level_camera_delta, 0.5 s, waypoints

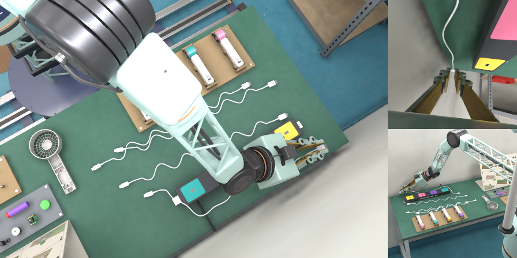R 367 960 137, 81 54 23, -33 9 94, 16. Base. Camera 1024, 1 98 20, 100 -1 0

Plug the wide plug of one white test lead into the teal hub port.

R440450520468477519484 B500499500
